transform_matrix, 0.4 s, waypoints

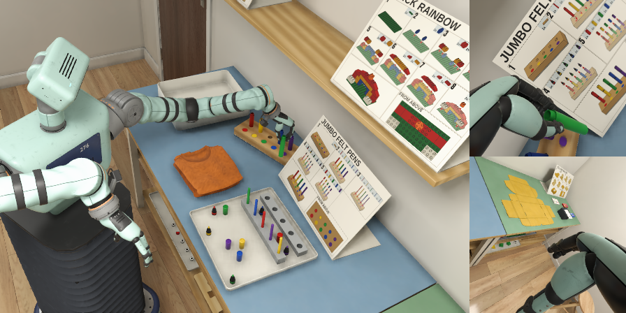R 478 -144 1187, 0 0 -100, 100 0 0, 81, tips 13 -10 103, 18 89 104, 3 90 105. L 428 642 972, 1 -1 -100, -72 -70 0, 11, tips 12 -27 105, 18 -52 107, 3 -49 106. Base. Camera 1005 -553 2064, -41 62 -67, 81 58 5
right matrix: 0.001 1.000 0.000 0.478 1.000 -0.001 0.002 -0.144 0.002 0.000 -1.000 1.187; gripper: 0.081; thumb: 0.013 -0.010 0.103; index: 0.018 0.089 0.104; middle: 0.003 0.090 0.105
left matrix: 0.697 -0.717 0.007 0.428 -0.717 -0.697 -0.006 0.642 0.009 0.000 -1.000 0.972; gripper: 0.011; thumb: 0.012 -0.027 0.105; index: 0.018 -0.052 0.107; middle: 0.003 -0.049 0.106
base: 0.000 0.000 0.000

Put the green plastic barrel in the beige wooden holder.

right matrix: 0.001 1.000 0.001 0.478 1.000 -0.001 0.001 -0.144 0.001 0.001 -1.000 1.187
left matrix: 0.821 -0.570 -0.003 0.321 -0.570 -0.821 0.000 0.757 -0.002 0.002 -1.000 0.985; gripper: 0.000; thumb: 0.012 -0.032 0.104; index: 0.018 -0.048 0.106; middle: 0.003 -0.047 0.106
